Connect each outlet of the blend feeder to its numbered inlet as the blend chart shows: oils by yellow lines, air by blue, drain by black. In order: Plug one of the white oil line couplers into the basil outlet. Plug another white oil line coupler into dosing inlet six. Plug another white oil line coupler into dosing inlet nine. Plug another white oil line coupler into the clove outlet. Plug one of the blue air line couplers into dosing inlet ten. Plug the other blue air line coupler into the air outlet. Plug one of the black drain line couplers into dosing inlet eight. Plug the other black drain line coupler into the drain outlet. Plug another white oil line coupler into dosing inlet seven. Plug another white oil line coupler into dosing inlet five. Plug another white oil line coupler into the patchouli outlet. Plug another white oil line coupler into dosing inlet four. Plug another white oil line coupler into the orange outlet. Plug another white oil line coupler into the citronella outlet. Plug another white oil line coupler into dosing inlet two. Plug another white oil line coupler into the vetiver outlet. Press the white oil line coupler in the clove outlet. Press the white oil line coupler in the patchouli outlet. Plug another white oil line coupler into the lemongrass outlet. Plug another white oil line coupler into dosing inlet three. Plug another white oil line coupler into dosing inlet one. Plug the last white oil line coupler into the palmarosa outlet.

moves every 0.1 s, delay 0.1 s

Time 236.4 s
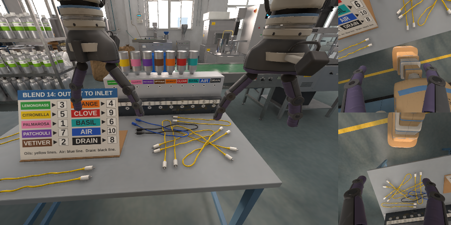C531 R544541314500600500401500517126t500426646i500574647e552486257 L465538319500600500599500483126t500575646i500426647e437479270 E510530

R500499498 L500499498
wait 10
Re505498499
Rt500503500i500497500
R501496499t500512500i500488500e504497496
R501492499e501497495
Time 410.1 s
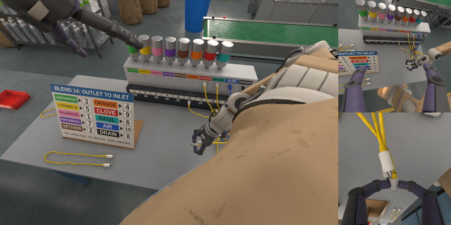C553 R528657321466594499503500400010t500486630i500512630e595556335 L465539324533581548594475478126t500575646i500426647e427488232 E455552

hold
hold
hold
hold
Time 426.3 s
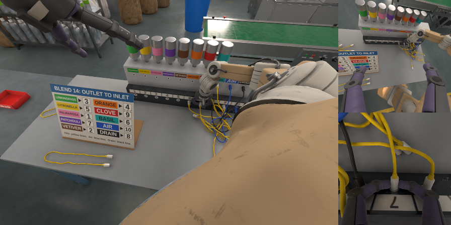C553 R547665393503597523402499517014t500484629i500515631e577572341 L465539324533581548594475478126t500575646i500426647e427488232 E455552

Ri500503500
Ri500501500
R498491493496501500500
R493477478495501501500t500501500i500499500
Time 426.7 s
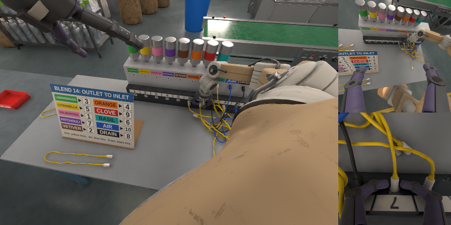C553 R547665392503597522402499517022t500480630i500519631e577572341 L465539324533581548594475478126t500575646i500426647e427488232 E455552

R489465462
R488462450
R488465444499498499500
R491470445499492499500
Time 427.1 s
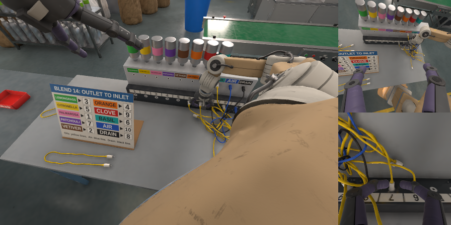C553 R542652377502598520402499518020t500481630i500518631e584565340 L465539323533582548594475478126t500575646i500426647e427488231 E455552

R494475449499484500500e512474501
R497479453498475500500
R499481457498469500500
R502483459498466500500
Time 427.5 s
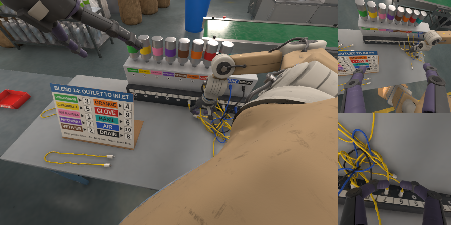C553 R539643357498598520400499491020t500481630i500518631e589555340 L465539324533582548594475478126t500575646i500426647e427488232 E455552

R505485463499466500500
R512488465499466500500
R519492468499466501500
R527494472499466501500
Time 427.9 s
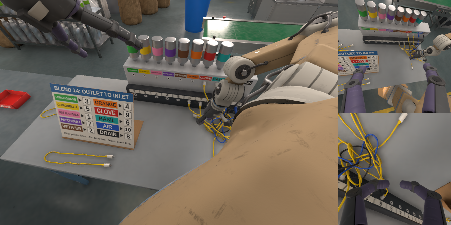C553 R543638343489598516416500446020t500481630i500518631e594540339 L465539324533582548594475478126t500575646i500426647e427488232 E455552

R533495476499466501500
R536496478500466501500
R537497479500466502500
R538498479500466502500
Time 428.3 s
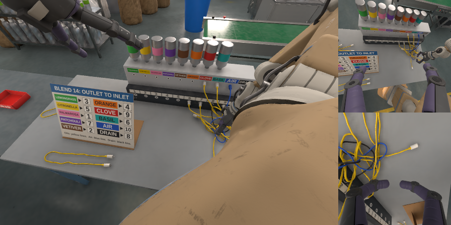C553 R556637333483598508451499413020t500481630i500518631e594519335 L465539324533581548594475478126t500575646i500426647e427488232 E455552

R537499479500467501500
R536500480501467500500
R536502483501466500500
R535506489500466501500
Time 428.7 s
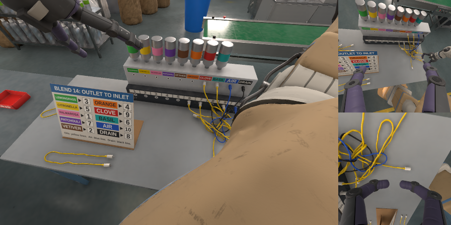C553 R571637325480598499498499400020t500481630i500518631e594513332 L465539324533581548594475478126t500575646i500426647e427488232 E455552

R533511495500467501500
R532517501500467500500
R532521505500467500500
R531522508500467500500
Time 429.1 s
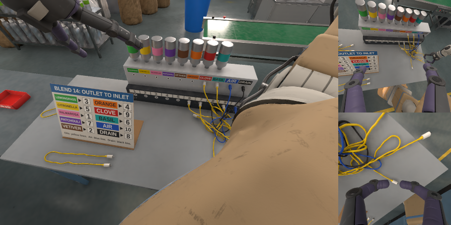C553 R585643324481598489545499411020t500481630i500518631e595517333 L465539324533581548594475478126t500575646i500426647e427488232 E455552

R531524509500467500500
R528525510501467500500
R525528508501469500500
R520533506501473499500
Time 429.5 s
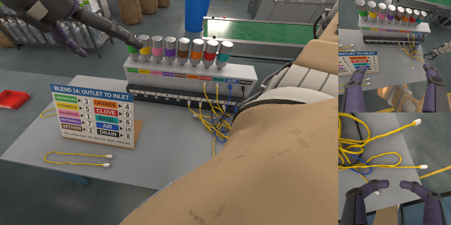C553 R598654328487597482581500441020t500481630i500518631e596528335 L465539324533581548594475478126t500575646i500426647e427488232 E455552

R514532503500479499500
R507519501
R502505499501497500500
R500498499
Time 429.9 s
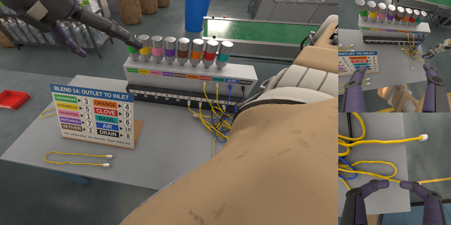C553 R603665330492597479593499462020t500481630i500518631e597540335 L465539324533582548594475478126t500575646i500426647e426488232 E455552

hold
R501505498501499499500t500501499i500498499
R503523496501495499500t500503499i500495498
R503533495502493499500t500501500i500499500
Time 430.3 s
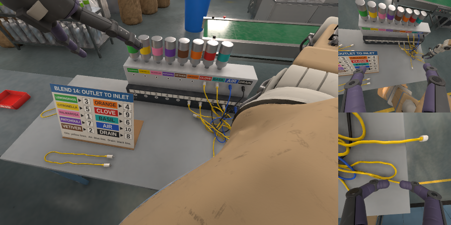C553 R604667330493598480593500464019t500482630i500517630e597541335 L465539324533581548594475478126t500575646i500426647e427488232 E455552

R501527496502495499500
R500516498i500502501
R500507499
R500503499
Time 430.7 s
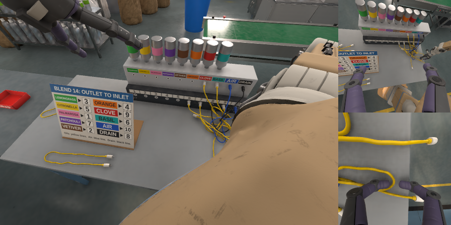C553 R604678329494598480595499469017t500482630i500516630e597552333 L465539324533582548594475478126t500575646i500426647e427488232 E455552

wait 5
Rt500500501
Ri500501501
hold
hold
Rt500505500i500495500
hold
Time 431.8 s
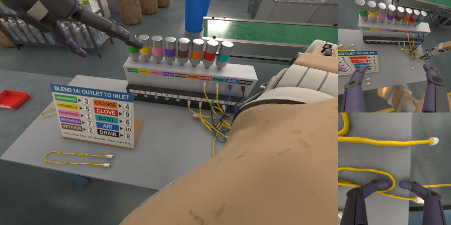C553 R604678329495598481595499469017t500483630i500517631e598553333 L465539324533581548594475478126t500575646i500426647e427488232 E455552

Ri500495500
Rt500503500i500495500
Rt500503500i500495500
Ri500495500
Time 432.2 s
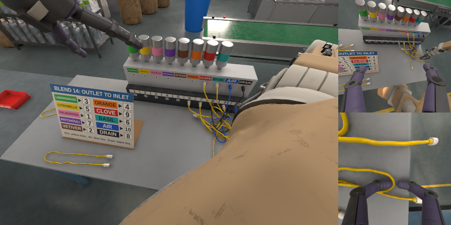C553 R604678329495598481595499469007t500488630i500511630e597554333 L465539324533582548594475478126t500575646i500426647e427488232 E455552

Rt500503500i500495500
R500500499t500504500i500495500
Ri500495500
R500499499t500500499i500498499
Rt500502498i500494497
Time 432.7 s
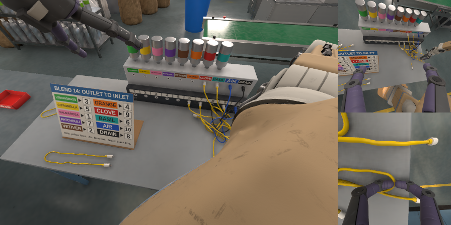C553 R604678329495598481595499469001t500491631i500508632e598554333 L465539324533581548594475478126t500575646i500426647e427488232 E455552

Rt500504498i500493496
Rt500504498
hold
hold
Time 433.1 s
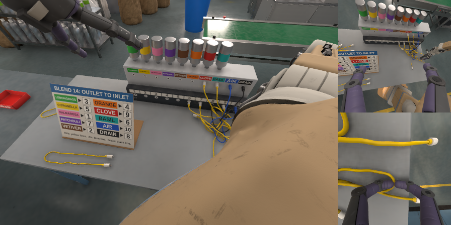C553 R604678329495598481595499469001t500490630i500508631e598553333 L465539324533582548594475478126t500575646i500426647e427488232 E455552

R499495498
R499491498
R500489499
R501489499t500503499i500495498
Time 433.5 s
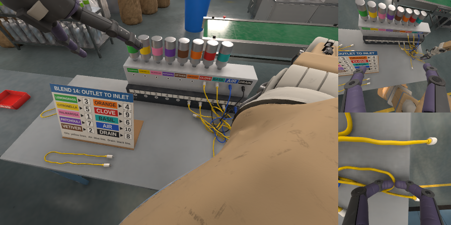C553 R604676329495598481595499469001t500490630i500507631e598552333 L465539324533582548594475478126t500575646i500426647e427488232 E455552

R500488498t500502499i500496498
R500487498
R500486498
R500487499
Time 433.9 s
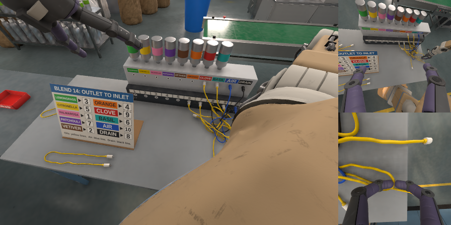C553 R604672329495598481595499470001t500490630i500508631e598547334 L465539324533581548594475478126t500575646i500426647e427488232 E455552

R500492499
hold
R500498498
hold
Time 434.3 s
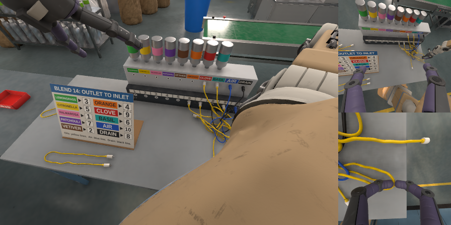C553 R604669329495598481595499469001t500490630i500508631e598544335 L465539324533581548594475478126t500575646i500426647e427488232 E455552

R501498496500501501500
R504497481500508501500
R507496464499516501500
R505495455500520501500
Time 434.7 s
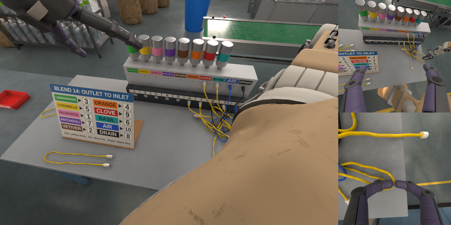C553 R605669324492598481593500462001t500490630i500508631e598544334 L465539324533582548594475478126t500575646i500426647e427488232 E455552

R500496454500522501500
R493497454500522500500t500503498i500495497
R488499455500522500500
R482499457500522500500t500504498i500494497
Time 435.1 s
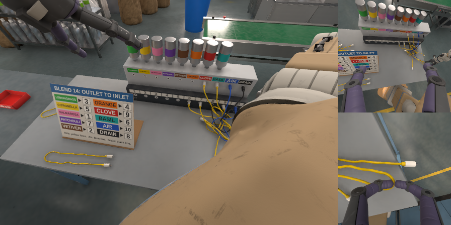C553 R604668306486598484577500436001t500490630i500507631e599546333 L465539324533581548594475478126t500575646i500426647e427488232 E455552

R478499461500522500500i500494496
R470499466500523500500i500495497
R465500471500522500500t500503498
R462501474500522500500i500496498
